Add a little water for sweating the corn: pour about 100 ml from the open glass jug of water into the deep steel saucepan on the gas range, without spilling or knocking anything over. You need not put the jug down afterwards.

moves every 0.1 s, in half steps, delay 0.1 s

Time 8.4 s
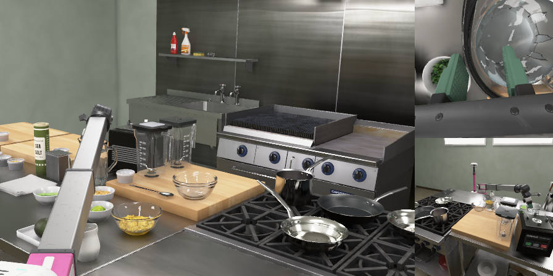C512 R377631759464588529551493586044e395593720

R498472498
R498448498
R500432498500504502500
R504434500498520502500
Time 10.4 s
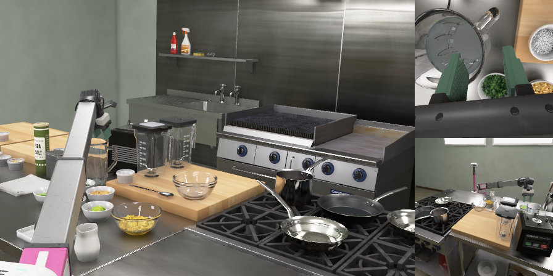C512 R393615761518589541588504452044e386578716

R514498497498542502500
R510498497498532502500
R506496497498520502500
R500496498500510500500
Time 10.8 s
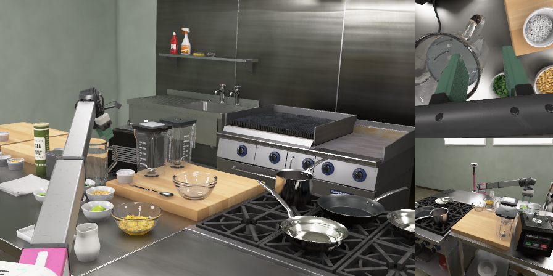C512 R396615761527590534570505429044e385578720

hold
R498498498500500500500
R500496498
R498496498500498500494
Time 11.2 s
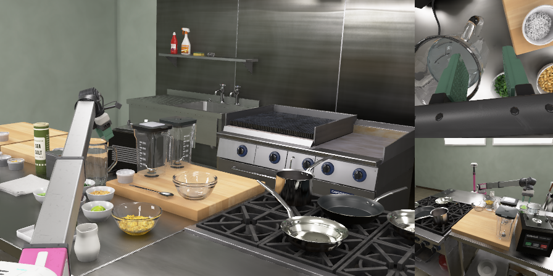C512 R396615761528590533569505427044e384578720

R494496503502494500500
R493498509504488500500
R489498517506478497500
R486500523506470497500
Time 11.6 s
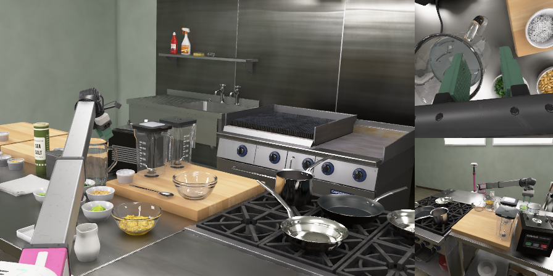C512 R396615762526589536573506432038e384578720

R484510524502468498500
R486522519498470498500
R491540507490480499500
R496554496482492500500
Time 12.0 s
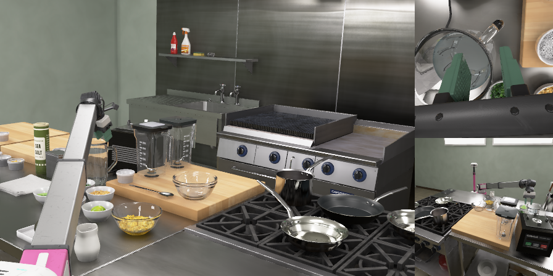C512 R393619767519589541586505450038e385581722

R498556496486500499500
R498544502494500499500
R498530502
R498520500
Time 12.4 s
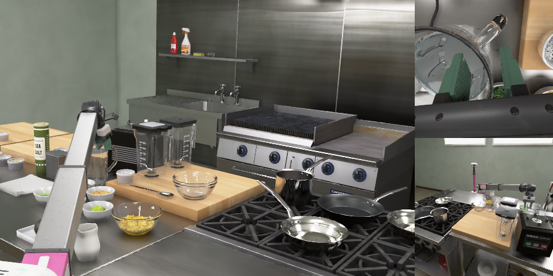C512 R393630767519592534587500451038e385590726

R498510500
hold
R498496498500500500462
hold
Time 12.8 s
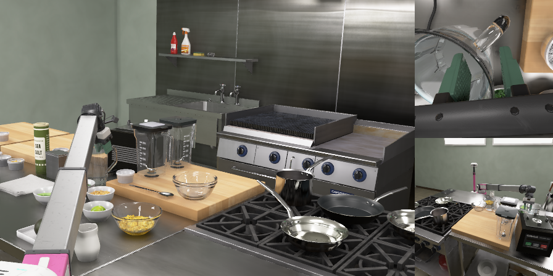C512 R392633767519592534587500451038e385593726

hold
hold
hold
R500492500
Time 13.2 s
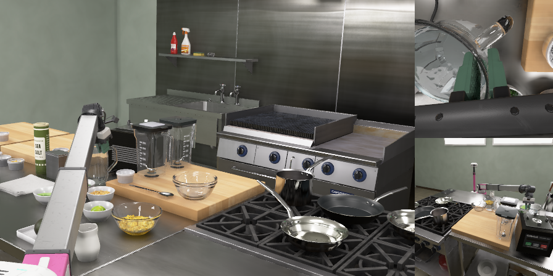C512 R392633767517592534587502451013e385593726

R502486500
R502476498
R503464494
R503454492501502490500
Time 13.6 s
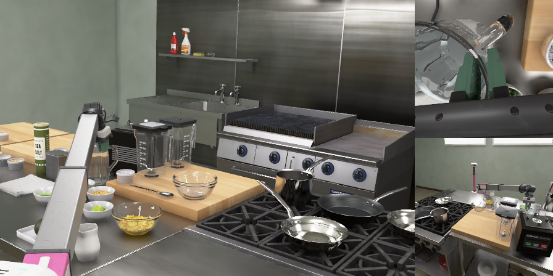C512 R393631767518593533587501451012e386591726

R499444490505500493500
R499440488508500497500
R499444486506500499500
R499452488506500497500
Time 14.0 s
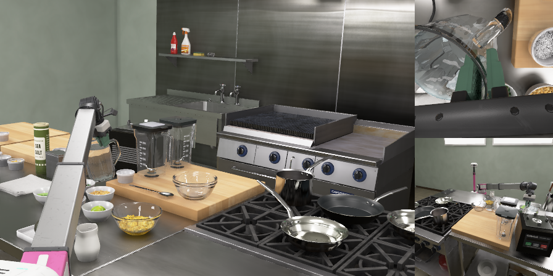C512 R394624766525591533587494450011e383586725

R499450490506498497500
R499458492506498499500
R499466492506500501500
hold
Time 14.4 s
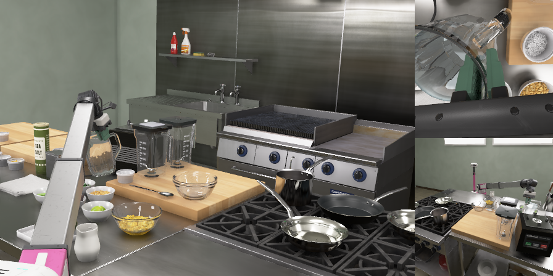C512 R394618764528590534587492451011e382580723

R498482496506500503500
hold
R498482496506500503500
hold
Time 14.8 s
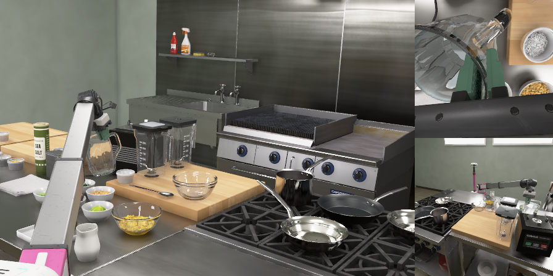C512 R394617764527589535587493451011e383580722

hold
R497476490504502504500
R497466484
R499452472504504504500
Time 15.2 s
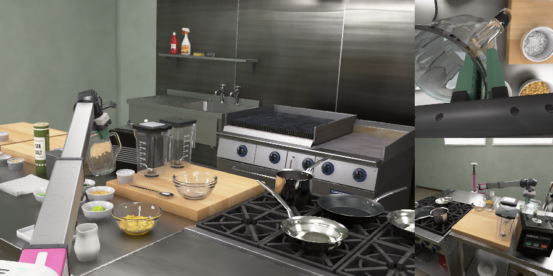C512 R394616763527590535586493450011e383579722

R503442464504506504500
R510432451504508502500
R519426440502510502500
R534422429502512502500
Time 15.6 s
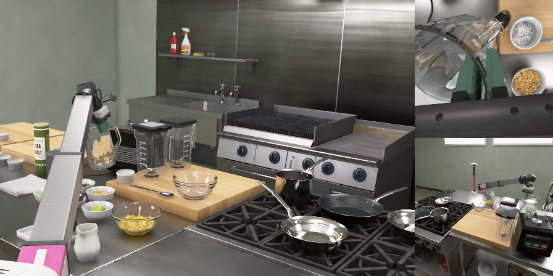C512 R396607755529590533584493446011e383571716

R545422422502514502500
R555430421500514500500
R563436420500512500500
R574444425502512500500
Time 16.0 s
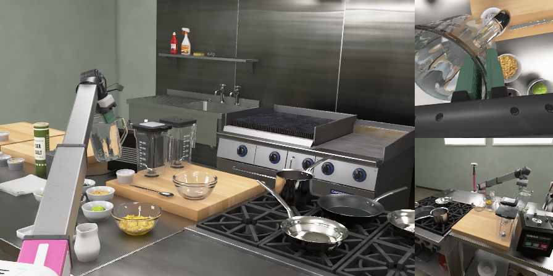C512 R406594739532591528579491439009e390559703

R580448426504514500500
R582452430504512500500
R586458434504512500500
R589462438506510499500
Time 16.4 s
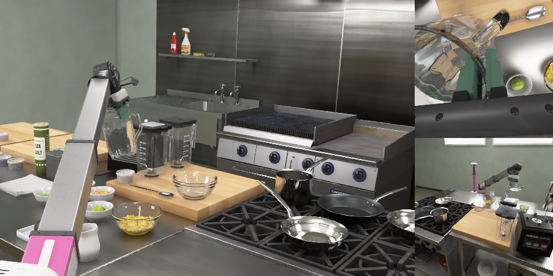C512 R424586724536590524573489432009e405552690

R593466439506510499500
R595468443504510500500
R596470447504510500500
R596472449504510500500
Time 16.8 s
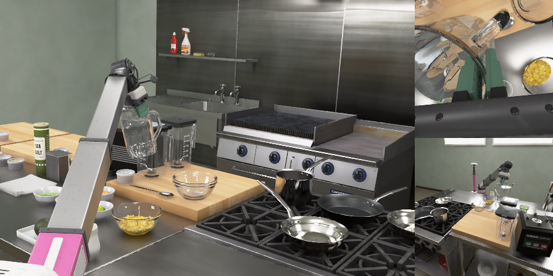C512 R445582712538590521567488427009e422548680

R598474451504510500500
R600476455504510500500
R600476457506510499500
R601480459504510500500
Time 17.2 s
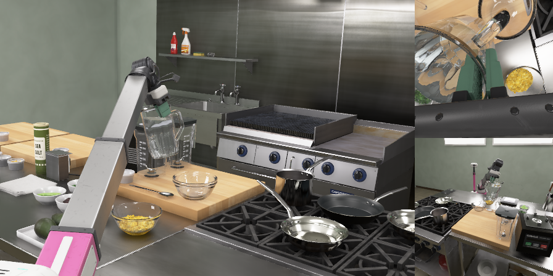C512 R467580703541590518561487422009e441546672

R601480459504510500500
R603482463504510500500
R603482463506510501500
R601484467506510501500
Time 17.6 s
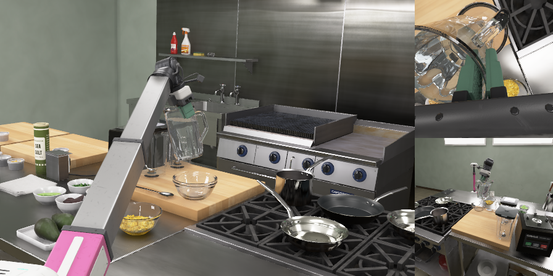C512 R489579694542589514555487418009e461545665

R603484466504510500500
R604484468504510498500
R606486468504510500500
R604486470504510500500
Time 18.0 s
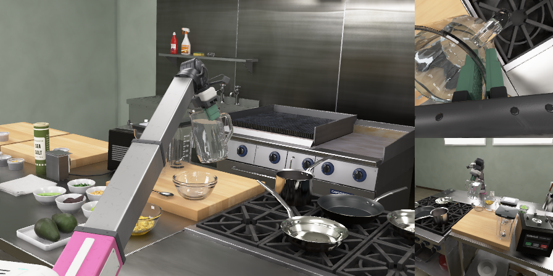C512 R513579688544589511549487414009e481545661

R606488472504510498500
R604490474504510498500
R604492476504510498500
R604492478502510496500
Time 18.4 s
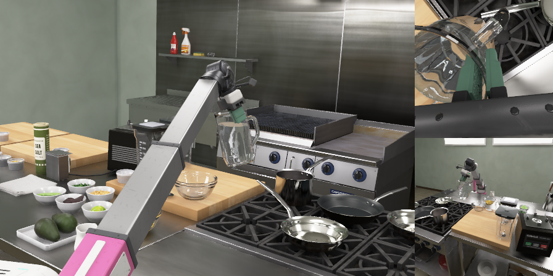C512 R536580682545589507542486411009e502546657

R607494480502508496500
R607496482502508496500
R607498486504508496500
R604502491501508494500
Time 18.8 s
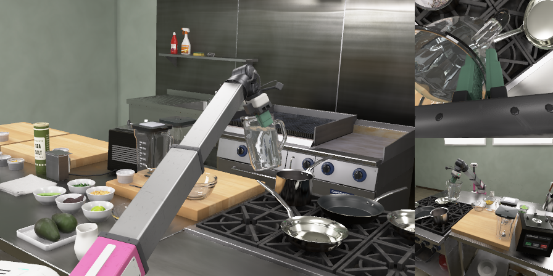C512 R560582678547588502536483408009e523548656

R604506495501508494500
R604510499499506494500
R603512505501504494500
R601514509501504494500
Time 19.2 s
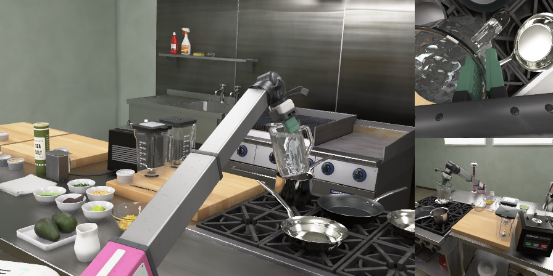C512 R584587678551586497531479407009e544553658

R596518515501502494500
R590520520500500496500
R580518523502500496500
R570516524502498496500
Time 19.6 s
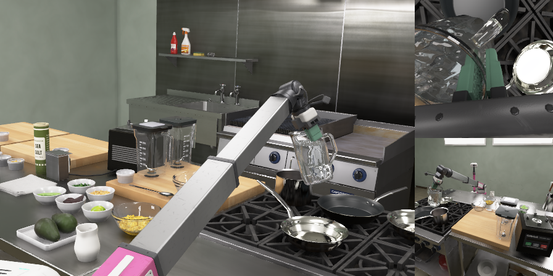C512 R605594681553585495529476407009e563560662

R558516523
R546512524502498496500
R540508522504498496500
R532504519504496498500
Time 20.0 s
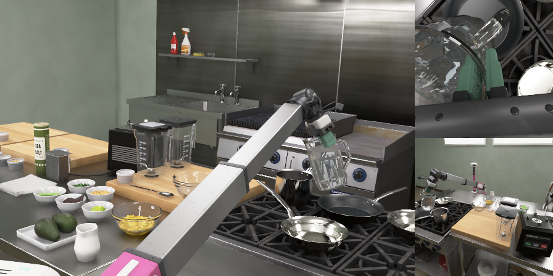C512 R618601686554584495530475408009e576566668

R524500516
R515496511
R509492507
R502488504
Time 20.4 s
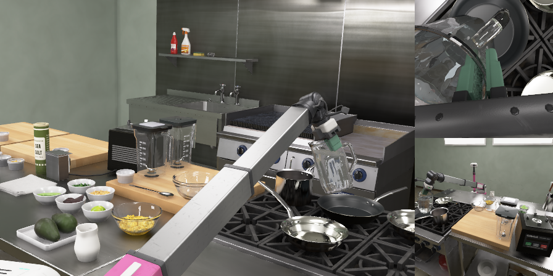C512 R624604689554584496531475408009e582569671

hold
R494484499502500496500
R494484499501498494500
R494484501
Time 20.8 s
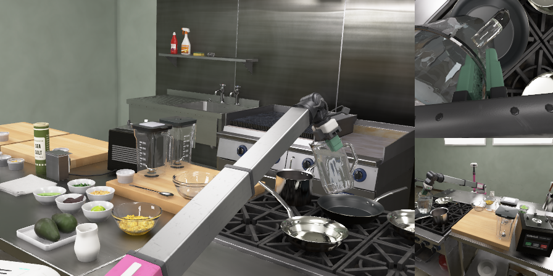C512 R625604689555583495531474409009e583570672

hold
hold
R494484501504502496500
hold
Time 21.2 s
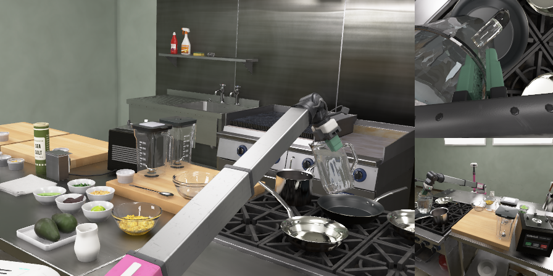C512 R625604690555583495531474409009e583570672

hold
R496484498
hold
hold
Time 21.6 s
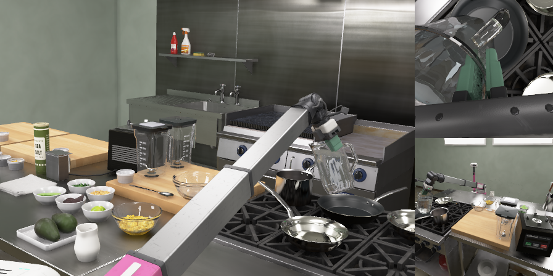C512 R625604690556583495531474408009e582570672

hold
hold
hold
hold
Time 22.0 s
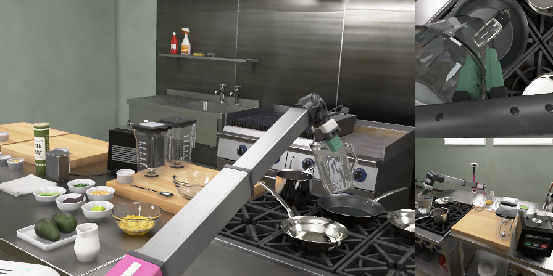C512 R625604690556583495531474408009e582570672

hold
hold
hold
hold
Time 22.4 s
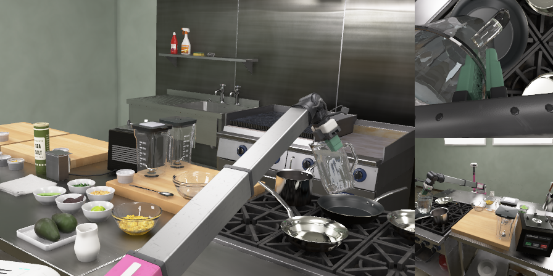C512 R625604690556583495531474408009e582570672

R492484501502500496500
R490484501499498494500
R488482501497498494500
R486480499497500494500
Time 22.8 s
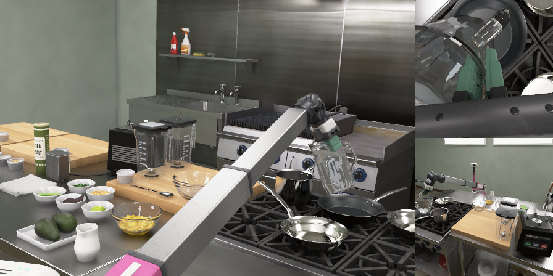C512 R624604690557582494531471409009e581570673

R482480502495500492500
R480480502495500490500
R480482502493500491500
R480482502493500491500
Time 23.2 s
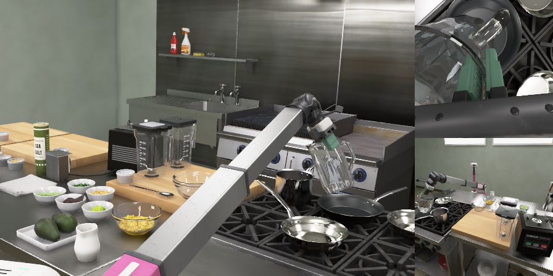C512 R621603690560579489529465411009e578571675

R482484504495498490500
R486486503495498490500
R488490501495500490500
R490492503495500490500
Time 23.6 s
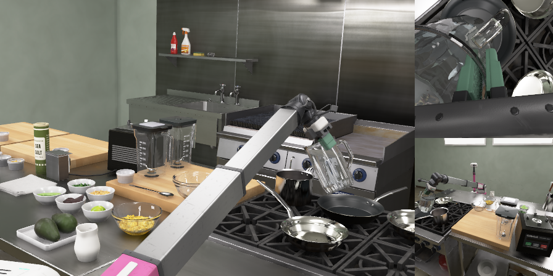C512 R619603691564575485528458414009e574572677

R490492503497500490500
R492492503497500490500
R490492503497500490500
R490492505497500490500
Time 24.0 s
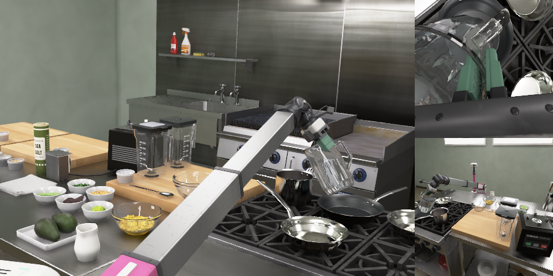C512 R618604691567572482526454415009e571575679

R490492503497500490500
R492492503497500490500
R490492503497500490500
R490492503497500490500
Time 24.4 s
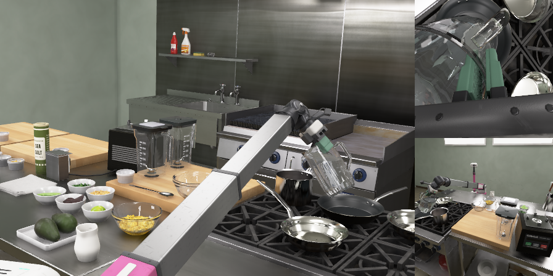C512 R617606692570569480525451417009e570578681

R490490503497500490500
R492490501497500490500
R494490501497500490500
R494490501497500490500
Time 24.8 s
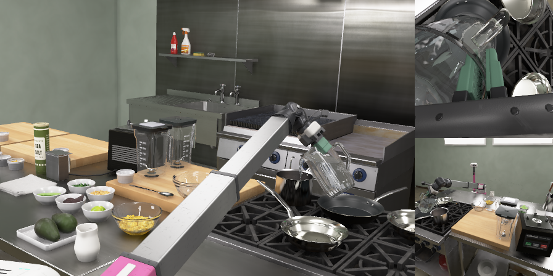C512 R616607692572565478523447418009e567580682

R494490503
R494490501499500492500
R494488501
hold
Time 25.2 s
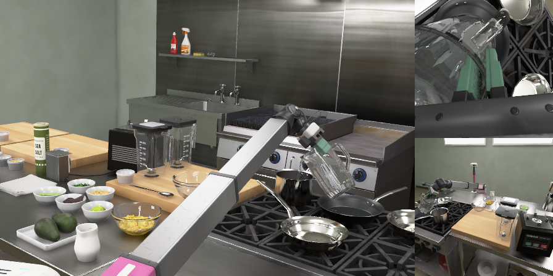C512 R616608693574563477522446419009e567582683

R496486500499500494500
hold
hold
hold
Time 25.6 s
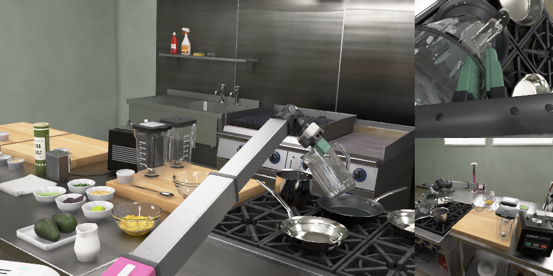C512 R616608693574563477522445419009e566582683

hold
hold
hold
hold
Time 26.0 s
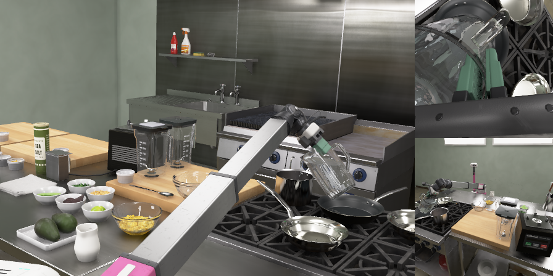C512 R616608693574563477522445419009e566582683

hold
hold
R496482498502500496500
R500478496504500500500
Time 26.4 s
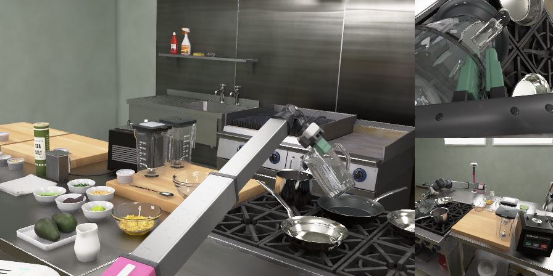C512 R616608693574563477522445419009e566582683

R503472494508500503500
R505468491511500507500
R505466489513500511500
R507466489513502513500
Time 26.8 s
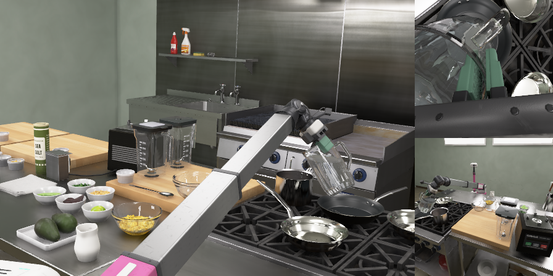C512 R618605691568571481526453416009e570577680

R507466489515502513500
R507466487515500513500
R505466484515500515500
R501466484515500515500
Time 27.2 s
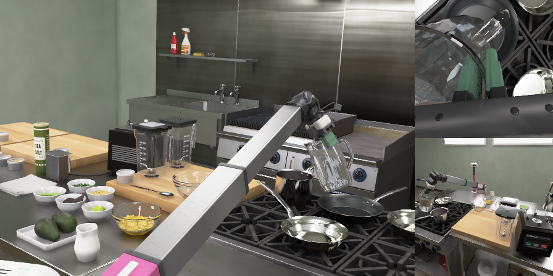C512 R620601689558581489531466411009e577569675

R499468486518500516500
R499468486518500516500
R501468486517500514500
R497468486515500513500
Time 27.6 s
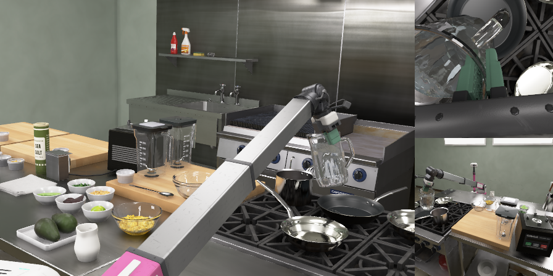C512 R621598686547588497535479409009e583561668

R495470488513500513500
R495472490513500511500
R495476494511500507500
R496480496509500505500
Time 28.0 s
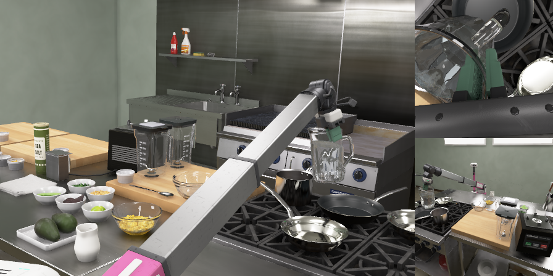C512 R621594684537593505536491407009e587557662

hold
R496484500508500503500
hold
R494484499506500503500
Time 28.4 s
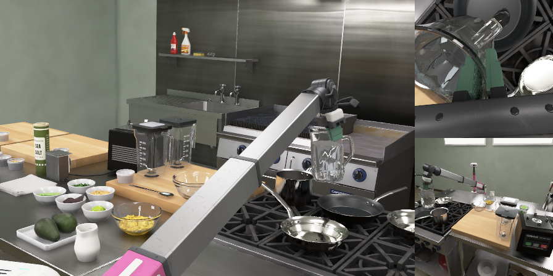C512 R621594684535594507537494407009e589556661

hold
R496484498506500503500
R496484500
hold
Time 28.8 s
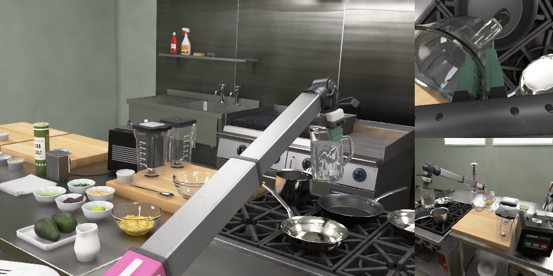C512 R621594683533594508537495407009e589555661

hold
hold
R494484501506500501500
hold
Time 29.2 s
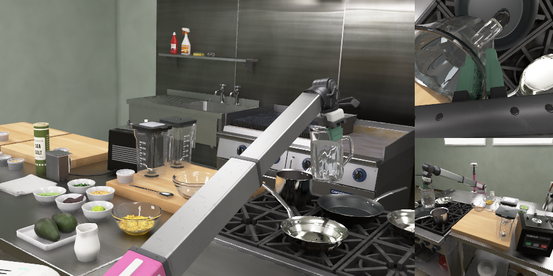C512 R621594684533594508537495407009e590555661

hold
hold
R494484499
hold
